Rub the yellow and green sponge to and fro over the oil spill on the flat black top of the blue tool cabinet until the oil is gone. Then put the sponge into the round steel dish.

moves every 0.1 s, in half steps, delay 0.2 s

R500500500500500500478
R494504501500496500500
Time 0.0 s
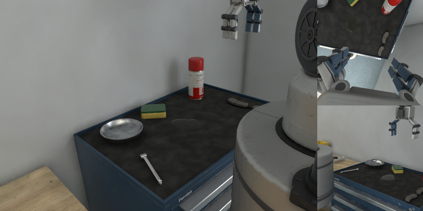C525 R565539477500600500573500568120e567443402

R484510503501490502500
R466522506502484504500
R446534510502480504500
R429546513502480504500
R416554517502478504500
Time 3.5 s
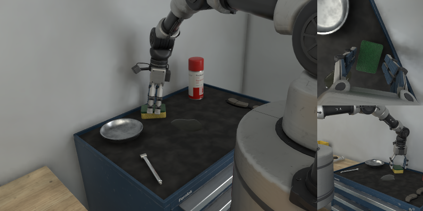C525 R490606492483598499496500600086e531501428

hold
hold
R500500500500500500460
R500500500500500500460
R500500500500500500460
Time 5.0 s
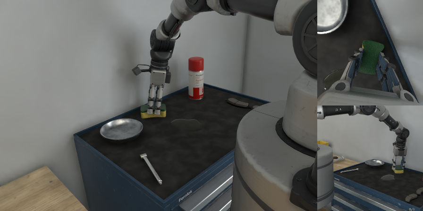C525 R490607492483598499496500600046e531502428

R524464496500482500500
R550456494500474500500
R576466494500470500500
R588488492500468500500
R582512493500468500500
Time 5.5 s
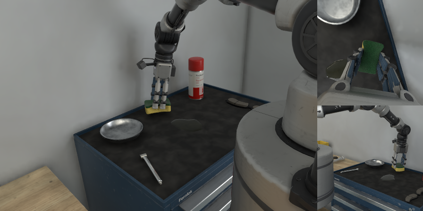C525 R498599491483598497480499598050e535492428

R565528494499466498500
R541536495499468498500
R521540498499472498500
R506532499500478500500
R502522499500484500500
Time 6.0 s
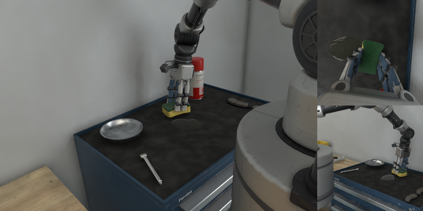C525 R513605490485598492453500588051e542494431

hold
hold
hold
hold
R512506482
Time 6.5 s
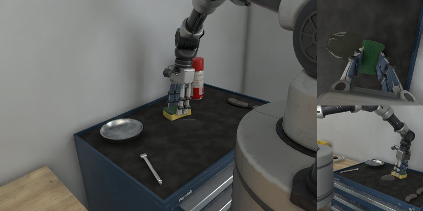C525 R513607490485598491447500585046e542496432

R525506461
R539506435
R548506420
R554506409
R557506406
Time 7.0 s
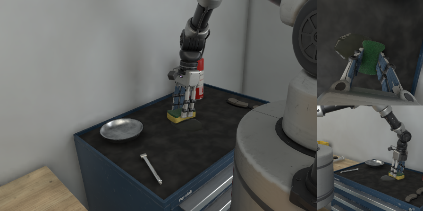C525 R519607480485599492447499585045e545485429

R557504406
R555504411
R546504424
R533506445
R508506483
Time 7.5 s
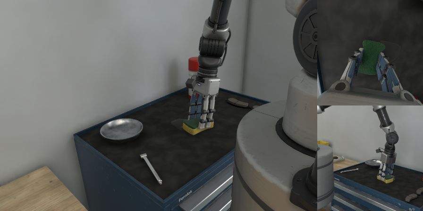C525 R532607459485598492447499585045e551472425

R485506522
R465504554
R450504576
R442506588
R440504593
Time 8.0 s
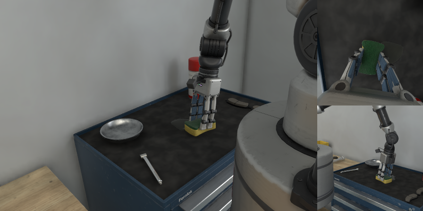C525 R528607465486598490447501585045e549476427

R444504592
R448504586
R455506572
R466506552
R488506514
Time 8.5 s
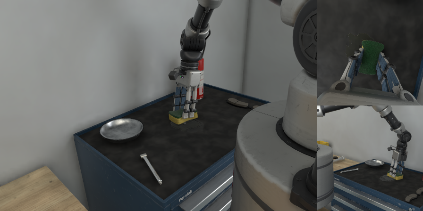C525 R516607485486598490447501585045e543492431

R509504476
R529504442
R543504418
R551504406
R553506401
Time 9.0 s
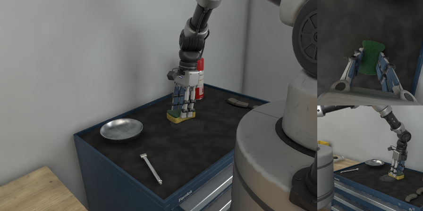C525 R518607479485599492447499585045e544485429

R552506403
R547504408
R540504422
R529504442
R507504480
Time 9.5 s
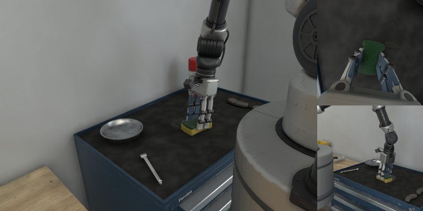C525 R530607458485599492447499585045e549472425

R482506519
R459506551
R445504574
R437504586
R436504589
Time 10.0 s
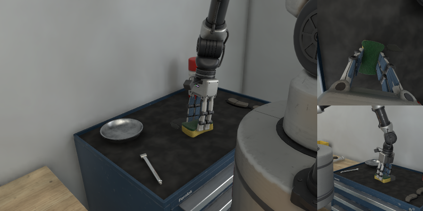C525 R526607463486598490447501585045e547476426

R437504586
R439504581
R447506569
R460506550
R488504514
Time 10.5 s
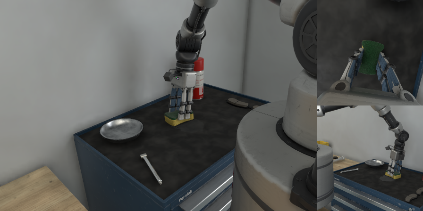C525 R511607483486598490447501585045e540491430

R511504476
R533504445
R547506421
R554506409
R556506404
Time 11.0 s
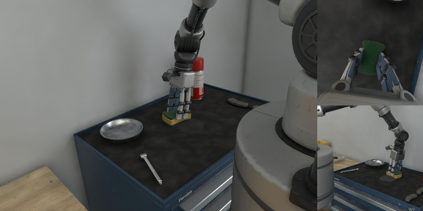C525 R514607477485598492447499585045e542485428

R555504406
R553504410
R544504425
R532506443
R506506484
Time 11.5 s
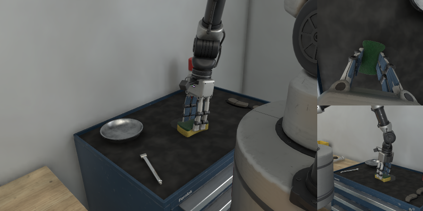C525 R527607456485598492447499585045e547472424

R482506525
R461504560
R449504583
R440504598
R435504602
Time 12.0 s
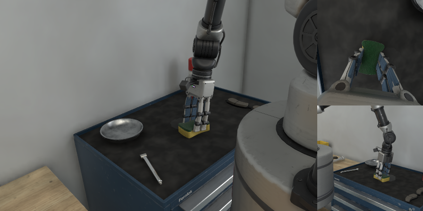C525 R523607462486598490447501585045e545476425

R435504602
R440506593
R451506578
R461506560
R475504537
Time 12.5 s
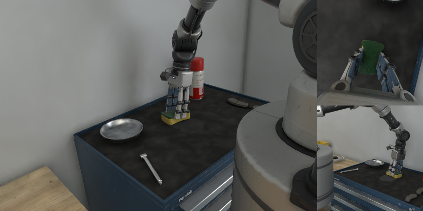C525 R510607484486598490447501585045e540490430

hold
hold
hold
hold
R499494503
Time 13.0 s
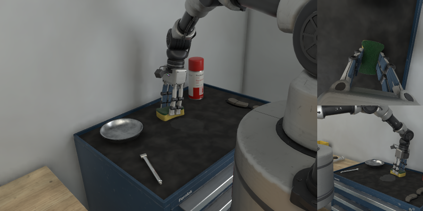C525 R506607490485598491447500585045e538499431

R498476501
R495450498
R487428490
R467424473
R444438452
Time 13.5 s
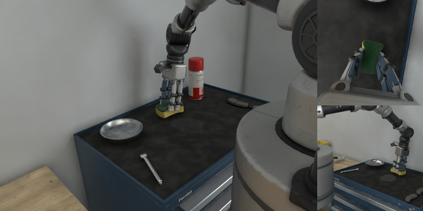C525 R505599489485598491447500585045e538492429

R424464435
R416486427
R414498426
R414500428
R414500428
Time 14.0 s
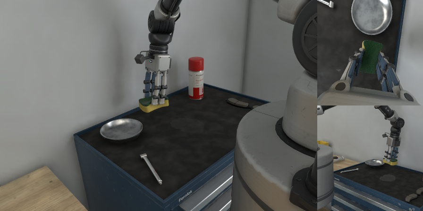C525 R489590476485599491447500585044e531481422

R420502430
R429510437
R441520449
R457536462
R472546475
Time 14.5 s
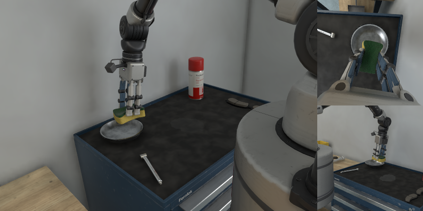C525 R468592457486599491447500585044e517478412

R486546487
R494538496
R498526501
R500518500
hold
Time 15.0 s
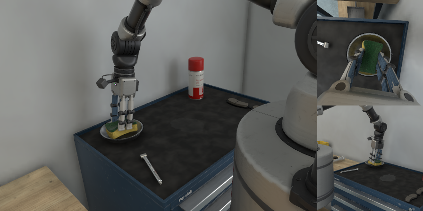C525 R464602454486599491447500585044e513485412

R500504500
hold
hold
hold
R500502500500500500535
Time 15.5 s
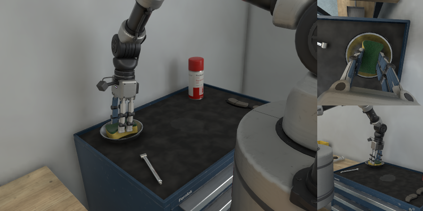C525 R464603454485598491447500585045e513486413

hold
hold
hold
hold
hold
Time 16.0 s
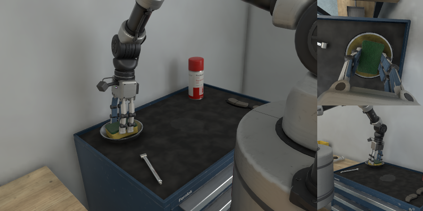C525 R464603454485598491447500585065e513486413

hold
hold
R500494500
R500484500
R502464499
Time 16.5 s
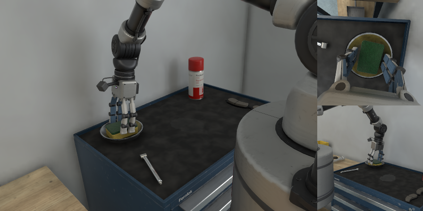C525 R464603454485598491447500585080e513486413

R505442496
R509422492
R516408482
R523408477
R528418473
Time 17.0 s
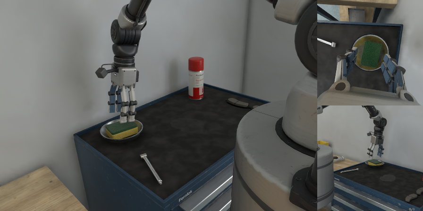C525 R465588452485598491447500585080e517473409

R526440474
R518460481
R509480490
R503492497
hold
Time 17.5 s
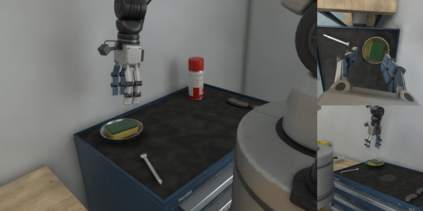C525 R471573447485598491447500585080e522460403

hold
hold
hold
hold
hold
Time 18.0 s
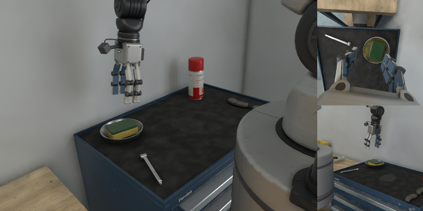C525 R471573447485598491447500585080e522460403

hold
hold
hold
hold
hold
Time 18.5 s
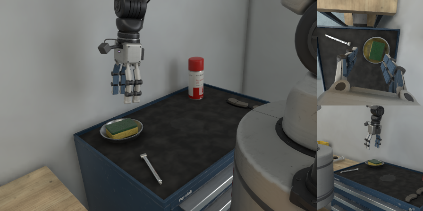C525 R471573447485598491447500585080e522460403

hold
hold
hold
hold
hold
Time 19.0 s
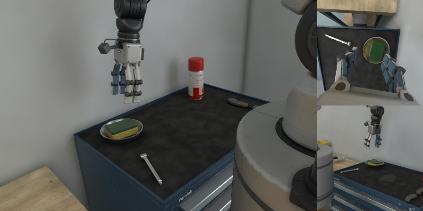C525 R471573447485598491447500585080e522460403

hold
hold
hold
hold
hold
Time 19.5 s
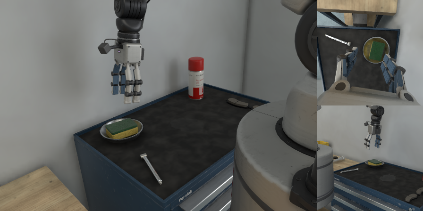C525 R471573447485598491447500585080e522460403

done
